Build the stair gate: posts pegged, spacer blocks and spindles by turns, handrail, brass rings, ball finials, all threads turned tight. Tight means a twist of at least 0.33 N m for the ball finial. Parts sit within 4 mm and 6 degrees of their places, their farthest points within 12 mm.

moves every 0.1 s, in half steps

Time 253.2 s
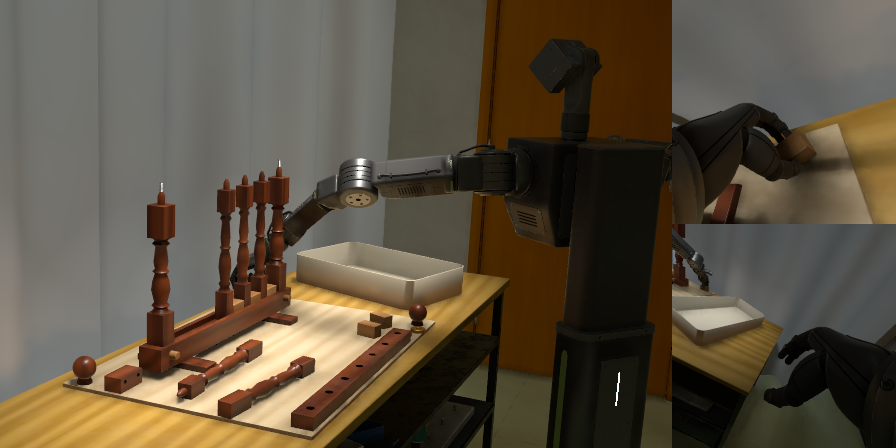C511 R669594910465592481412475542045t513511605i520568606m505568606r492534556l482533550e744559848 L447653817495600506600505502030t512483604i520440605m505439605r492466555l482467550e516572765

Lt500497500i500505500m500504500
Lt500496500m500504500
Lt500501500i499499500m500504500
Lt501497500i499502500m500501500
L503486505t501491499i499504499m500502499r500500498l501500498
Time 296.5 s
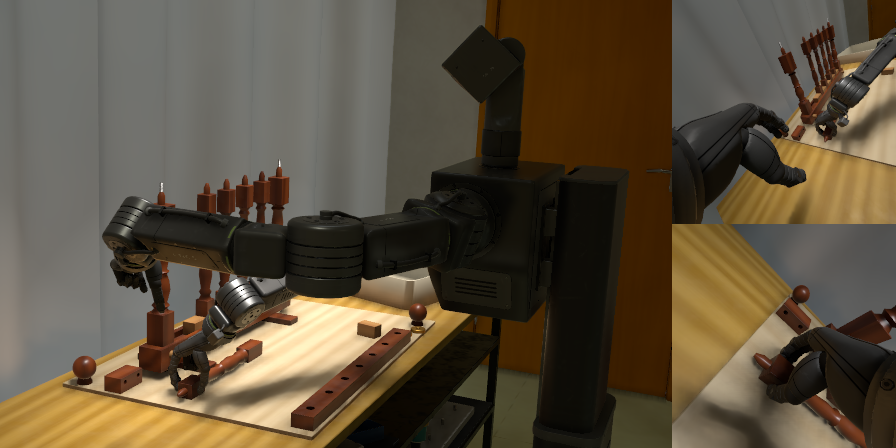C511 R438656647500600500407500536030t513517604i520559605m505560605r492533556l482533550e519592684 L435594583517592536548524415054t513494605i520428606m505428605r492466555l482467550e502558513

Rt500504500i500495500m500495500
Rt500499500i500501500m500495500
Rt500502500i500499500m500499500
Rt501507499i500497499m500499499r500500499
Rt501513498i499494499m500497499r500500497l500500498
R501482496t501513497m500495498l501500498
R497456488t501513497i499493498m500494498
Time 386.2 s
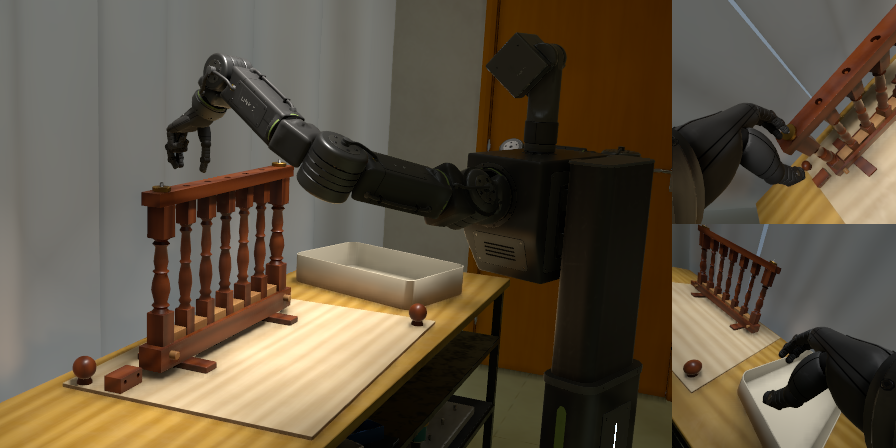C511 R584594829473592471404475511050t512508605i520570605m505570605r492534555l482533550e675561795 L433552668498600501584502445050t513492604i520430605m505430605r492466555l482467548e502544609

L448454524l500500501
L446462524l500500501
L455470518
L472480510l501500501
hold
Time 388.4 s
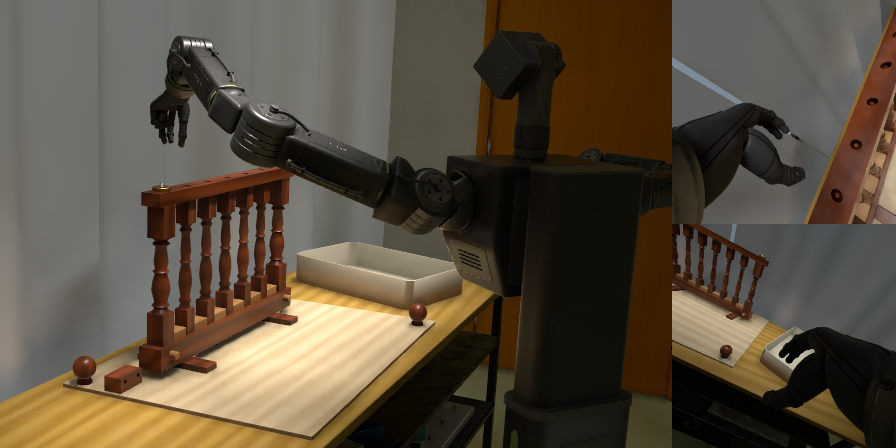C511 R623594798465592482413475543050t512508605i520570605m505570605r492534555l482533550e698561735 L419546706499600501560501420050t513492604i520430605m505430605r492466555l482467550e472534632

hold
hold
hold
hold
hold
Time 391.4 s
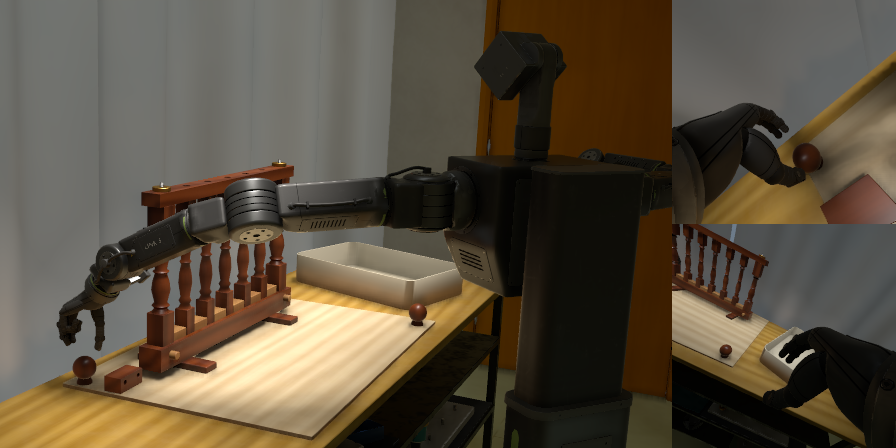C511 R623594799465592482413475543050t512508605i520570605m505570605r492534555l482533550e698561735 L385640657500600500592500460053t512493604i520428605m505428605r492466555l482467550e469566621

hold
hold
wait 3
L502498500
L502498502
hold
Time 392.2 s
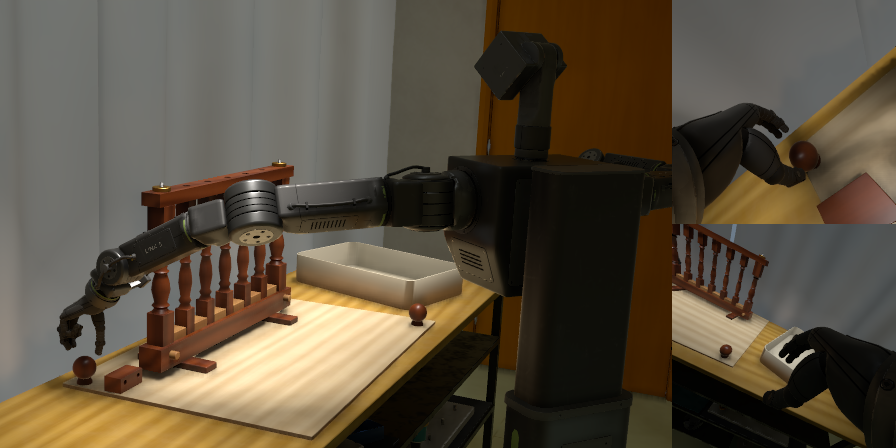C511 R623594799465592482413475543050t512508605i520570605m505570605r492534555l482533550e698561735 L386642657500600500592500461053t512493604i520428605m505428605r492466555l482467550e469567621

hold
hold
hold
L502512500
L500528500
L500538500
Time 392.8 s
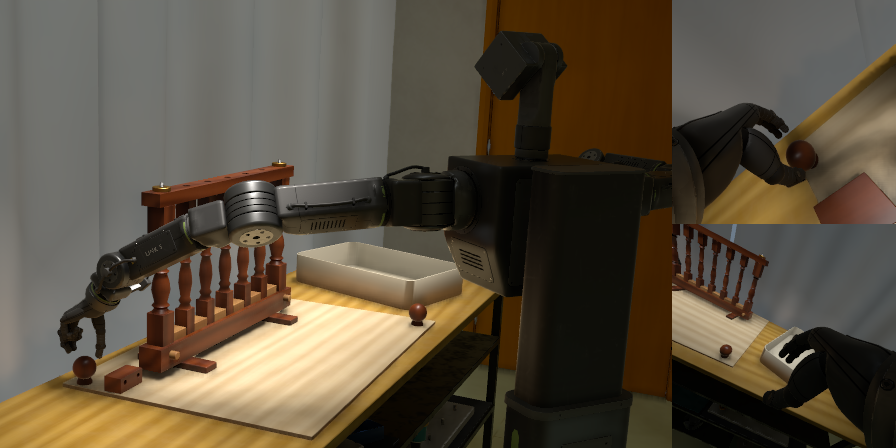C511 R623594799465592482413475543050t512508605i520570605m505570605r492534555l482533550e698561735 L386645658500600500592500460053t512493604i520428605m505428605r492466555l482467550e469567622

L500540502
L502538500
L502534500
L502522498
hold
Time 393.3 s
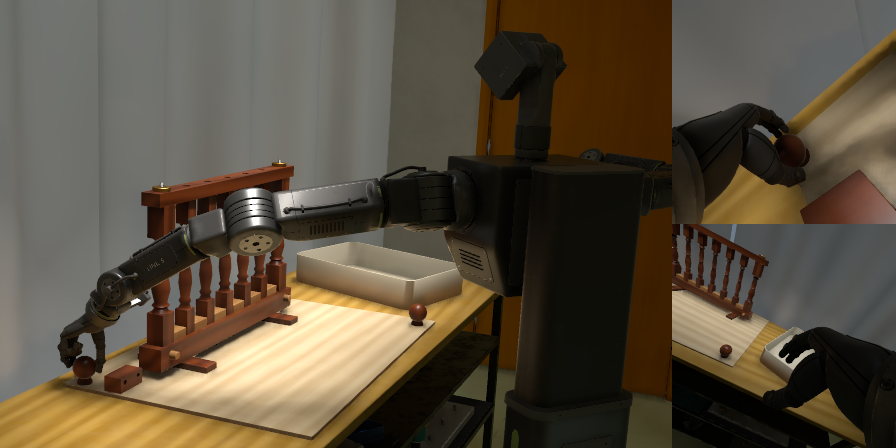C511 R623594799465592482413475543050t512508605i520570605m505570605r492534555l482533550e698561735 L385651658500600500592500460053t512493604i520428605m505428605r492466555l482467550e468572627

hold
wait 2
Lt500495500i500506500m500505500
hold
Lt500495500m500505500
Lt500496500i500505500m500505500
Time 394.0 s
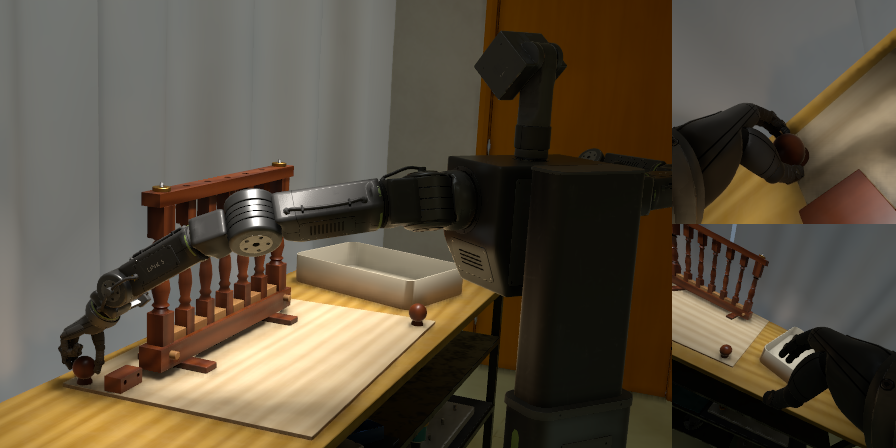C511 R623594799465592482413475543050t512508605i520570605m505570605r492534555l482533550e698561735 L386652658500600500592500460044t513489604i520433605m505433605r492466555l482467550e468572627

Lt500496500i500505500m500505500
Lt500501500i500505500m500502500
Lt500496500i500501500
Lt501490499i499502500m500503499r500500499l500500499
Lt501483497i499504499m500506498r500500497l500500498
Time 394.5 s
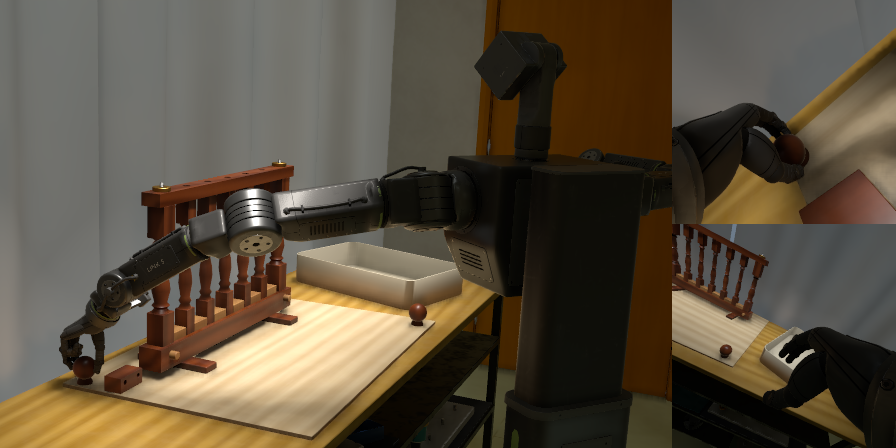C511 R623594799465592482413475543050t512508605i520570605m505570605r492534555l482533550e698561735 L386652658500600500592500460040t513489605i520436605m505435605r492466555l482467549e468572627

Li499506499m500507498
Lt501484498i499509499m500509498l501500498
Lr500500498l501500498
Lr500500498
Lt501484497i500508499r500500498l500500498
hold
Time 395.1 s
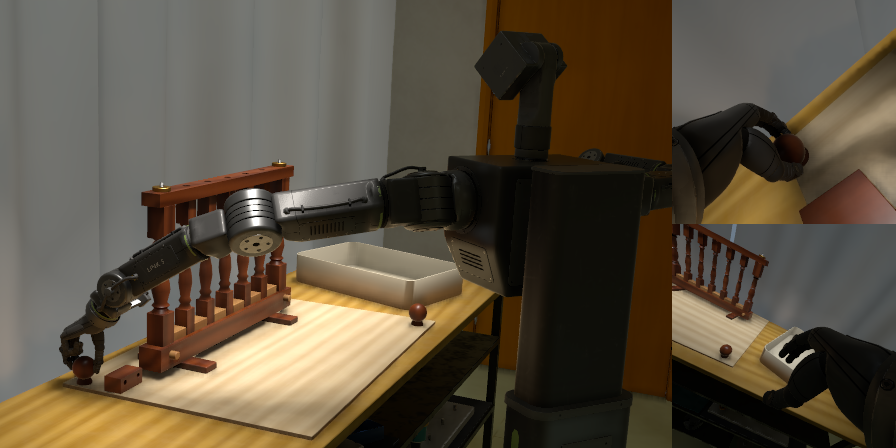C511 R623594799465592482413475543050t512508605i520570605m505570605r492534555l482533550e698561735 L386652658500600500592500461038t513487605i520437606m506436605r492466551l483467546e468572627

Lr500500498l500500498
L502494500
L502468500
L502436498r500499498l500499499
L498396498
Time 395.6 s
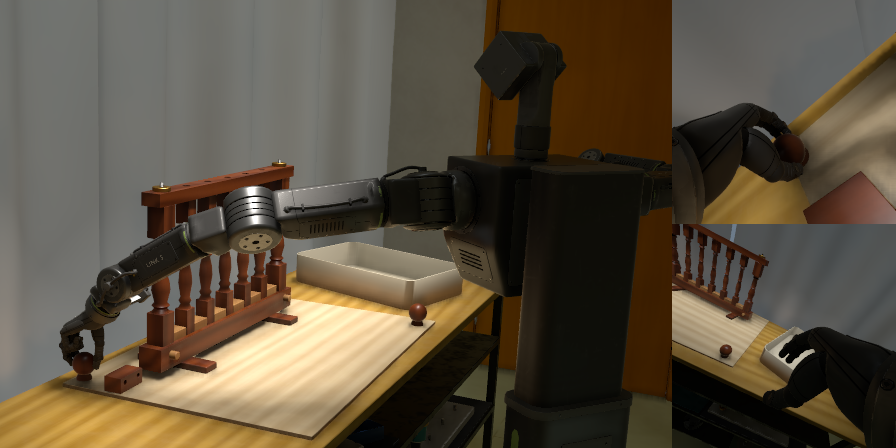C511 R623594799465592482413476543050t512508605i520570605m505570605r492534555l482533550e698561735 L385648658500600500592500460038t513487605i521437606m506436605r492466549l482467544e468570625

L491370498
L480354500
L467352501
L460352503
L460352503
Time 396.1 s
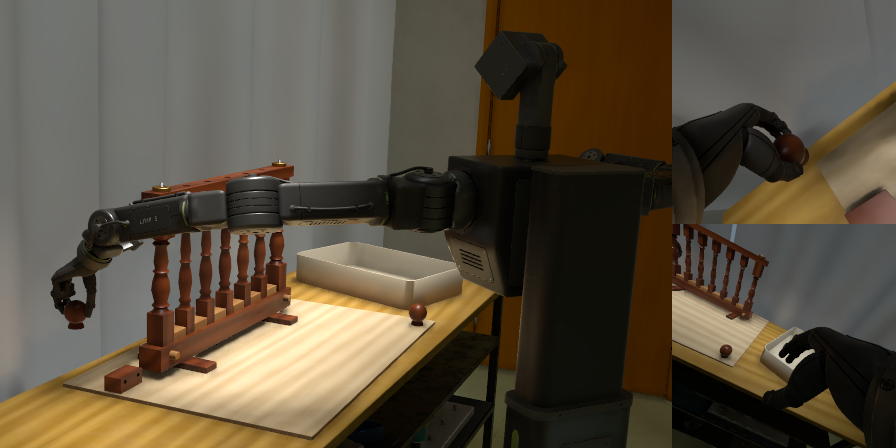C511 R623594799465592482413475543050t512508605i520570605m505570605r492534555l482533550e698561735 L381621658500600500592500460038t513487605i521437606m506436605r492465548l482466543e469563620

L472350502
L490350500e496458521
L518362496
L540378495
L552406493
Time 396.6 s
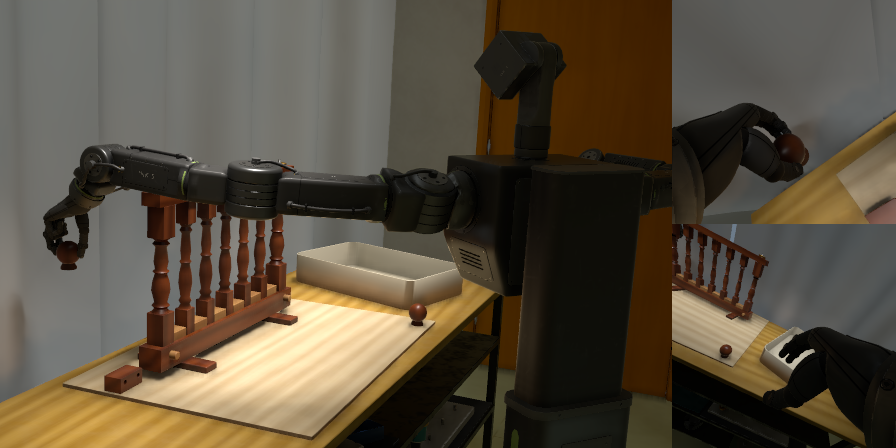C511 R623594799465592482413475543050t512508605i520570605m505570605r492534555l482533550e698561735 L379593659500600500592500460038t513487605i521437606m506436605r492465548l482466543e469556621

L549428491
L534456495
hold
hold
L504498499
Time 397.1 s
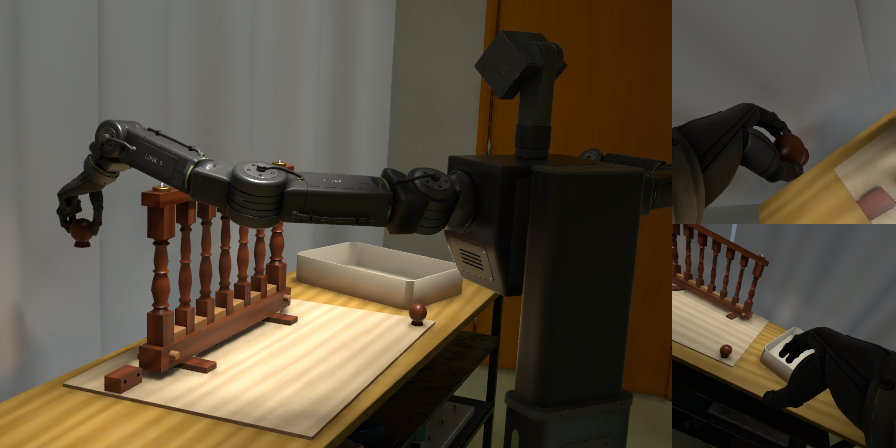C511 R623594799465592482413475543050t512508605i520570605m505570605r492534555l482533550e698561735 L385584658499600500592501461038t513487605i521437606m506436605r492465548l482466543e471558614

hold
hold
B500499503
B501498511
B501496524
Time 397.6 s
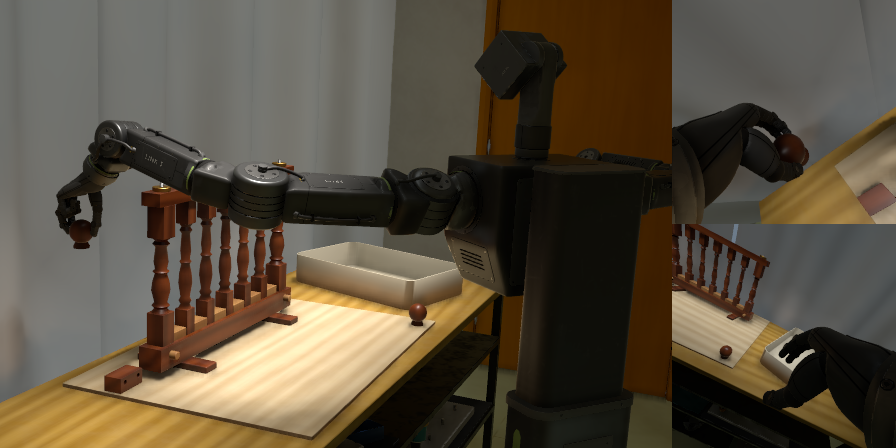C511 R621594800465592481412475541050t512508605i520570605m505570605r492534555l482533550e697561737 L386584654500600500593500462038t513487605i521437606m506436605r492465548l482466543e472558613

B502495537
B503493549
B504491559
B504490567
B505489573
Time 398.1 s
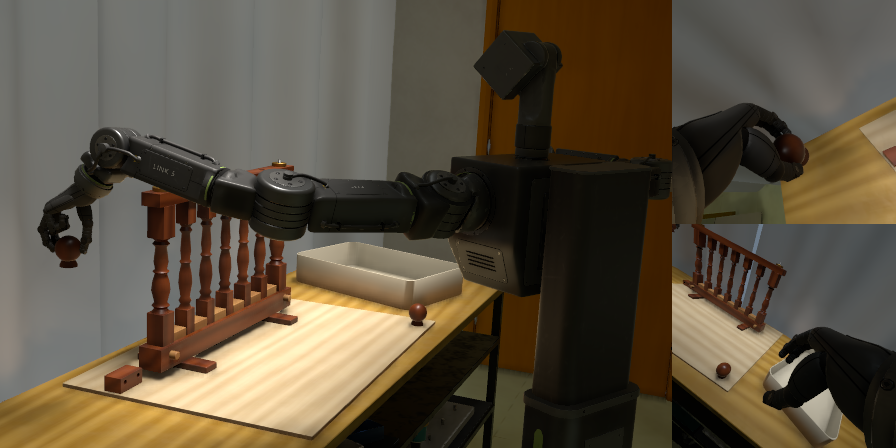C511 R592594805470592474406475523050t512508605i520570605m505570605r492534555l482533550e682561757 L392584614500600500598500482038t513487605i521437606m506436605r492465548l482466543e483558594

B505488577
B505488580
B505488579
B505489577
B504489572
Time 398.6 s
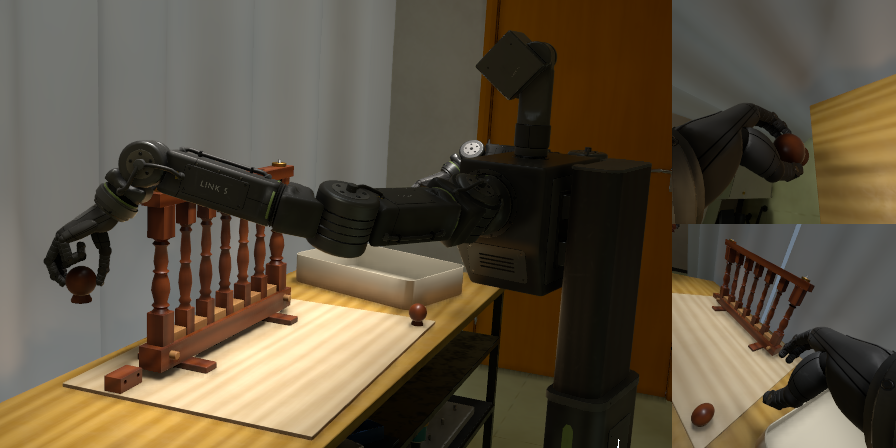C511 R553594802478592467403475495050t512508605i520570605m505570605r492534555l482533550e652561781 L414584563500600500599500510038t513487605i521437606m506436605r492465548l482466543e507558569

B504490565
B503492555
B503494545
B502495534
B501496521
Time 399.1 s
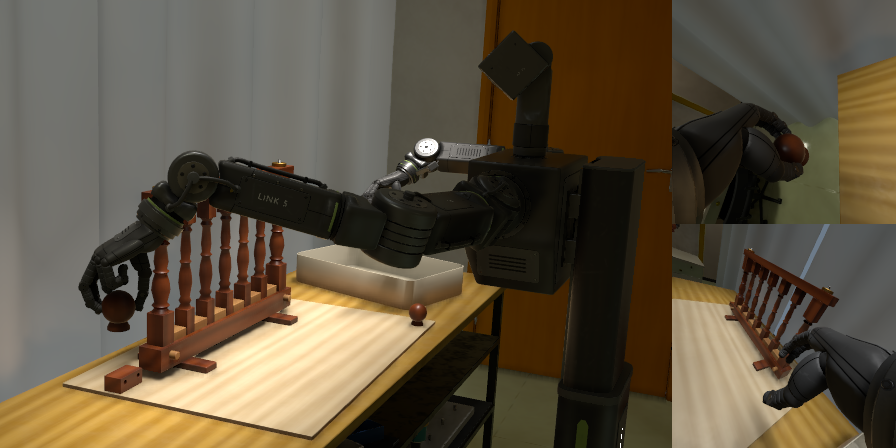C511 R529594795484592464405476479050t512508605i520570605m505570605r492534555l482533550e628561792 L433584536500600500596500527038t513487605i521437606m506436605r492465548l482466543e527558556

hold
hold
hold
hold
L501498504
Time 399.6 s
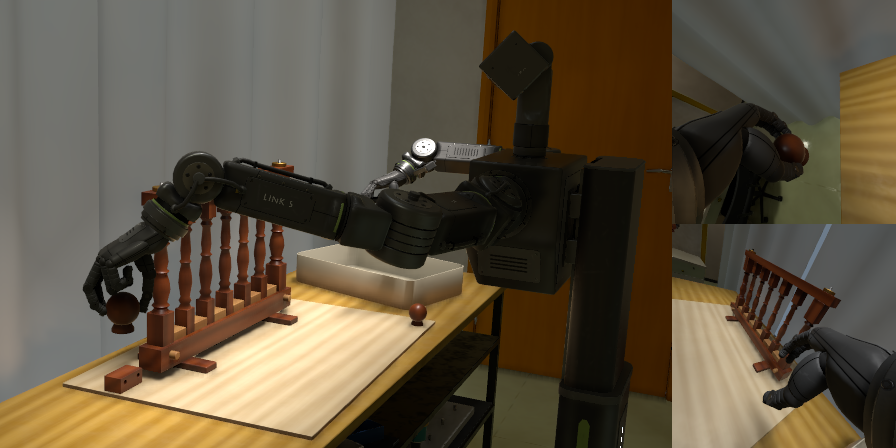C511 R529594795484592464405475478050t512508605i520570605m505570605r492534555l482533550e627561793 L434584535500600500596500528038t513487605i521437606m506436605r492465548l482466543e528558556

L491490524500504500500
L478482550500506500500
L465472583500512500500
L458464607500514500500
L464460625500516500500
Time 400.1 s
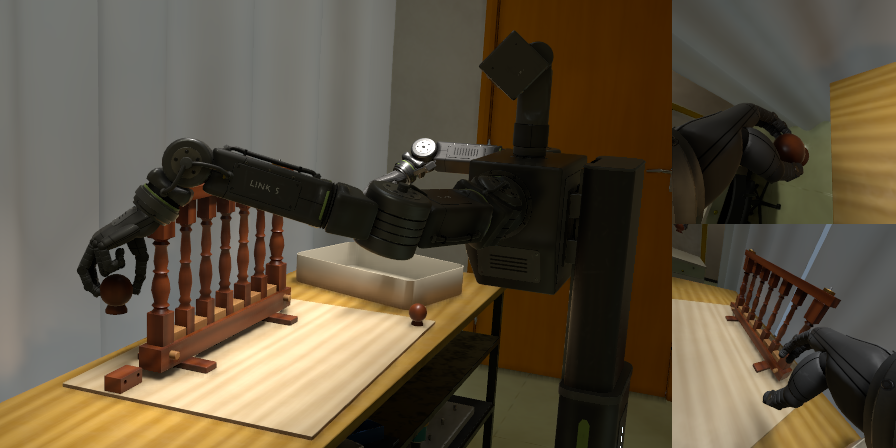C511 R529594795484592464405475478050t512508605i520570605m505570605r492534555l482533550e627561793 L430581545500600500597500523038t513487605i521437606m506436605r492465548l482466543e524555558

L474460633500516500500
L489462636500516500500
L497462638500516502500
L506462638500516500500
L510464639502516500500e483478518
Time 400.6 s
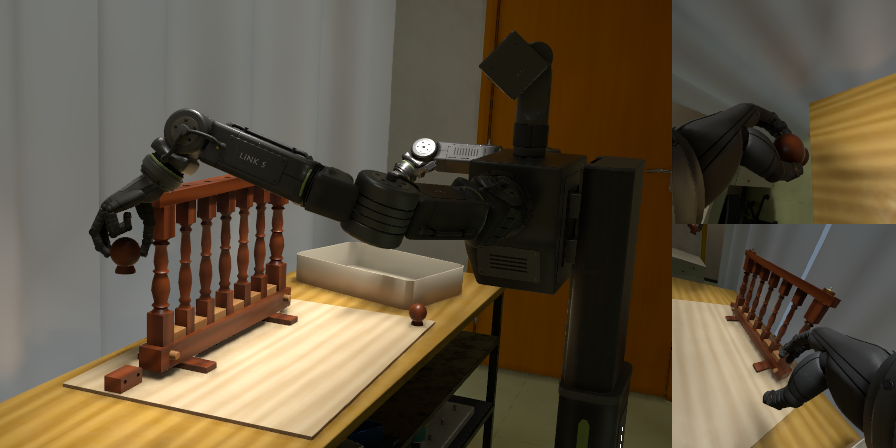C511 R529594795484592464405475478050t512508605i520570605m505570605r492534555l482533550e627561793 L426573572499600499599501512038t513487605i521437606m506436605r492465548l482466543e520552562

L514464638502516500500e480474521
L516464638502514500500
L518464639502514500500t502484497i498508498m500508498r499499499l500499500
L518464639500514500500
L518464639500516500500e470456541
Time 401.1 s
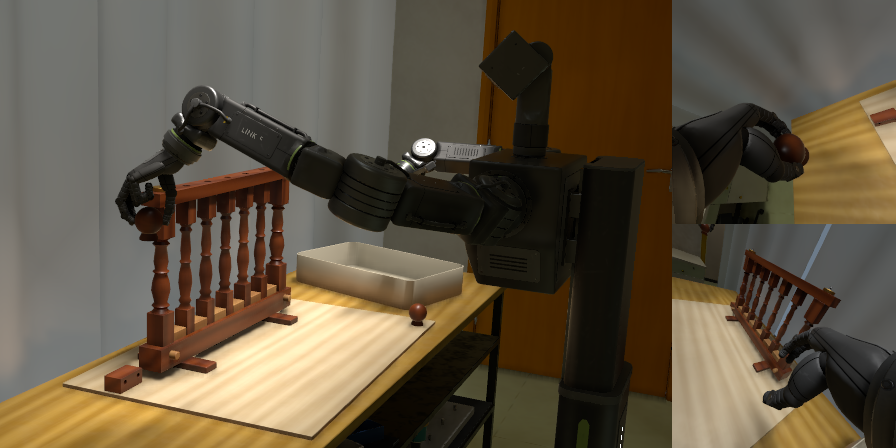C511 R529594795484592464405475478050t512508605i520570605m505570605r492534555l482533550e627561793 L429566603500600500600500501038t513487605i520437605m506436605r491464547l482465543e516547567

L518464639500516500500e473440547
L520464637502516500500e479428552
L519464635502514500500e476432558
L519464635502514500500e473440565
L520464637500514500500e475438573
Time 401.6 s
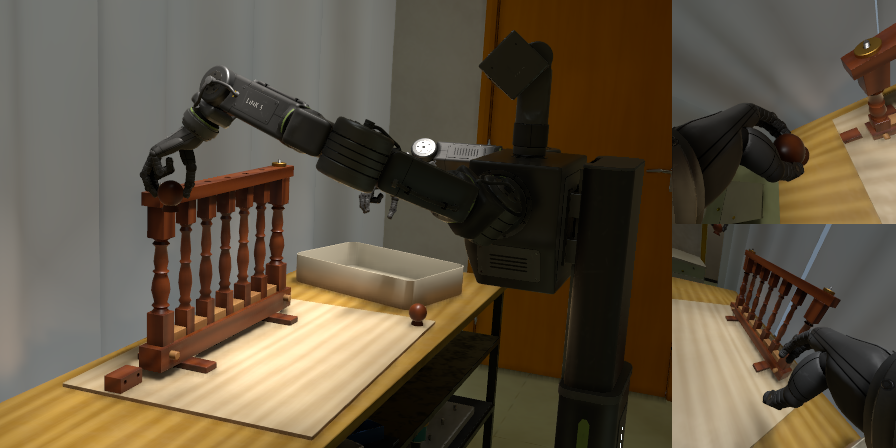C511 R529594795484592464405475478050t512508605i520570605m505570605r492534555l482533550e627561793 L433559631500600500600500491038t514487605i520437605m506436605r491464547l482465543e511535577

L520466637500514500500e476442579
L520464637500514500500e476448585
L517464635502516500500e474456589
L513466634502516500500e474464596
L491474629502514500500t500484497e471474609
